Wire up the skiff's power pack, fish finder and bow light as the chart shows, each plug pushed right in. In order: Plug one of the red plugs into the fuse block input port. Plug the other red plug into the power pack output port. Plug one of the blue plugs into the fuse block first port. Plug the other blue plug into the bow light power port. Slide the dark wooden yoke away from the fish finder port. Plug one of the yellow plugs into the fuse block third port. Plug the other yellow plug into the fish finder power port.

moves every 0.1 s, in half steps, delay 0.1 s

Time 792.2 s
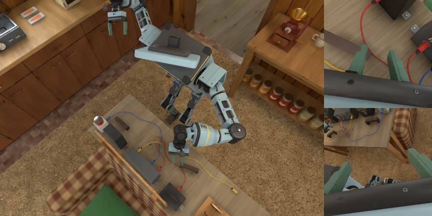C563 R418738502496566425412534534110e445755593 L512807314496581442400501508039e589778351

L607504451498464499500
L607504451498464499500
L607504451498464501503
L607504451498464501500
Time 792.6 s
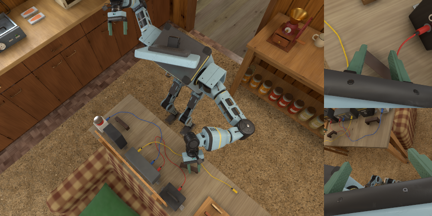C563 R418738502496566425412534534110e445755593 L535808303512581443402502481042e600777356

L607504453498466499500
L607502453498466499500
L605502453498464499503
L605504453498464501500
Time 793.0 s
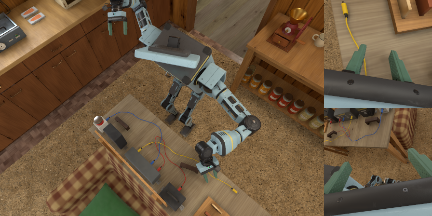C563 R418738502496566425412534534110e445755593 L558809293527580447410501456045e609775361

L605504453498466501500
L598504457498468499500
L587502462498470499500
L565502471500478500500
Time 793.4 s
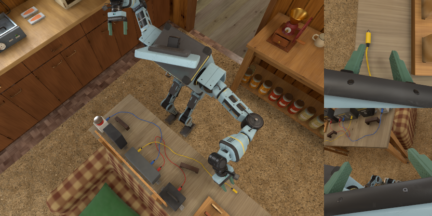C563 R418738502496566425412533534110e445755593 L581809284540580454424500435048e612775363

L541500482500486500503
L518500491
L505500496499498498500
L500500500
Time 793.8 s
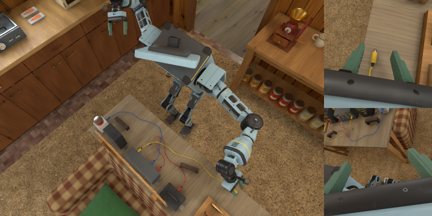C563 R418738502496566425412533534110e445755593 L591810279545580459433500426051e611775363

hold
hold
hold
L499514502500500500493
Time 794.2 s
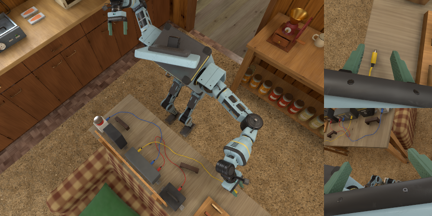C563 R418738502496566425412533534110e445755593 L591810279545579459433501426051e611775363

L497528503500500500483
L497544505
L497554505
L497550505
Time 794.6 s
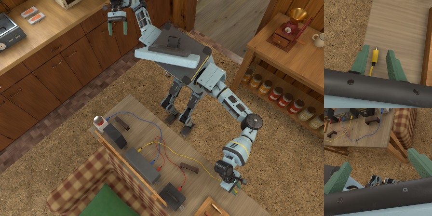C563 R418738502496566425412533534110e445755593 L591817280545579459433501426034e612776363

L499538502e502498499
L498524501
L500514500499498502497
hold
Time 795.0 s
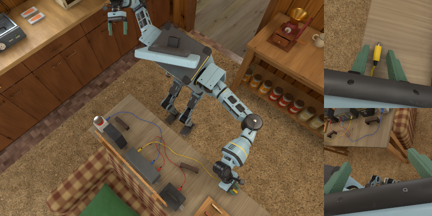C563 R418738502496566425412533534110e445755593 L590824280545579459433500426034e612776363

L500502500500500500500
hold
L500502500502500499469
hold
hold
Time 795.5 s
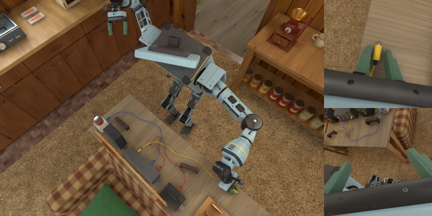C563 R418738502496566425412533534110e445755593 L590824280545580459433500426017e611776363

hold
hold
hold
L502494499
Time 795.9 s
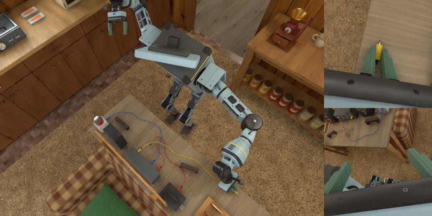C563 R418738502496566425412534534110e445755593 L590824280545580460433500426011e611776363

L502484499
L498464501
L491448505498504501500
L473442514498508501500
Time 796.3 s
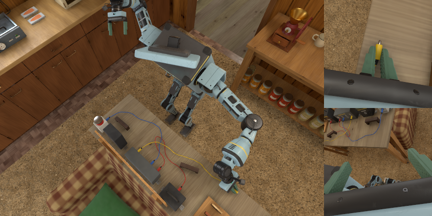C563 R418738502496566425412533534110e445755593 L590821281545580460433500426011e612776363

L451448525500514500500
L427458536500520500500
L411468544500524500500
L402472551502528499500
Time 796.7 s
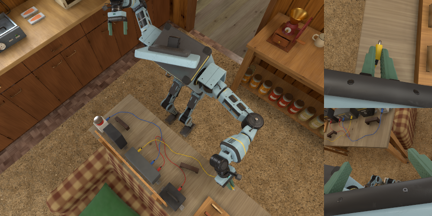C563 R418738502496566425412533534110e445755593 L580810285540580455426500433011e612774364

L400474552502528499500
L400474552500528500500
L398474552500528500500e467498478
L399476554500528500500e460496476
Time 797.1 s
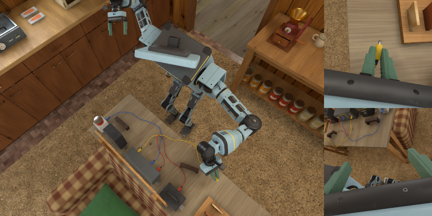C563 R418738502496566425412533534110e445755593 L559804296531579447414500450011e608775361

L401480553500528500500
L401486555501528502500
L400490558502528501500
L401492560502528499500
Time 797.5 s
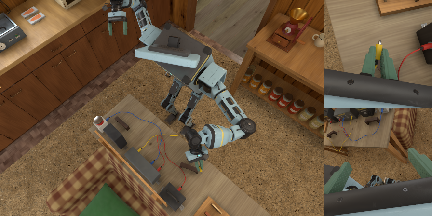C563 R418738502496566425412533534110e445754593 L537799308519579442405500469011e599775355

L401494560500528500500e435502475
L401496560500528500500e433496478
L401496560500528500500e432482480
L399496560501528502500e433466484
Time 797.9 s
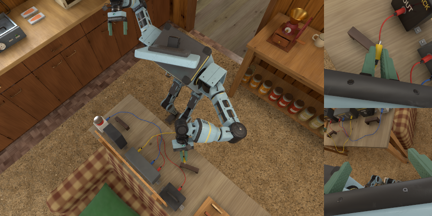C563 R418738502496566425412533534110e445755593 L515798321507579440401501489011e585775350

L399496562500528500500e428458487
L402494564500528500500e427462492
L401496562502530499500e426464496
L401496562502530501500e423476499
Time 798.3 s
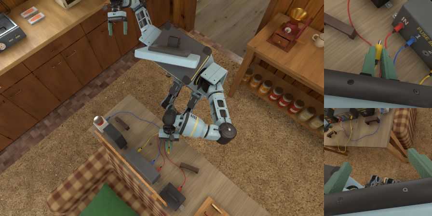C563 R418738502496566425412533534110e445754593 L494797334494579439401501510011e569768347

L401500562501528502500e416490503
L401502562500528500500e415492508
L401506562500528500500
L401516562501528502500
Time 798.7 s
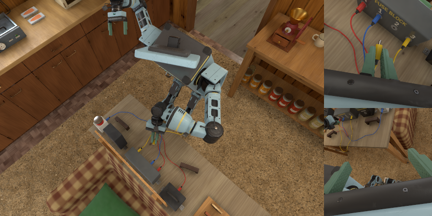C563 R418737502496566425412533534110e445755593 L472797347482580442405501531011e551764348

L403524561501530502500
L403526559500530500500
L404528559500528500500e428510525
L406528558501528502500e433508528
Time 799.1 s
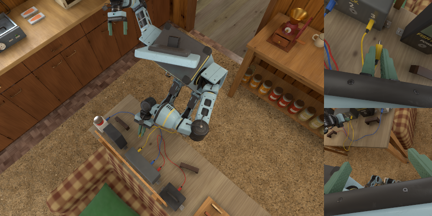C563 R418738502496566425412533534110e445755593 L451801359470580448414501551011e534766352

L411526553501526502500
L426526538501520502500
L443526520500514500500
L466518506500508500500
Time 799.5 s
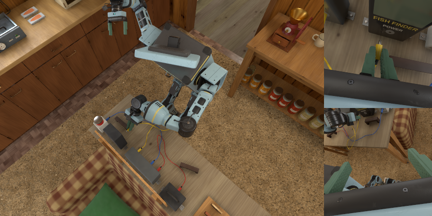C563 R418738502496566425412533534110e445755593 L432807370461580454424500565011e520768358

L483510499
L494506495
L499502498
hold
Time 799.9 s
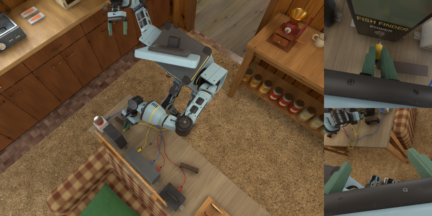C563 R418738502496566425412533534110e445755593 L427810371459580456427500568011e517770360

hold
hold
L497504497
L494512493503500497500
L490520488507502494500
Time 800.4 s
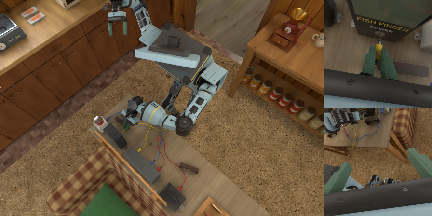C563 R418738502496566425412533534110e445755593 L426811370459580456427500568011e517770360

L487522485507502494500
L487520485505500494500
L488514487503500497500
L488508487
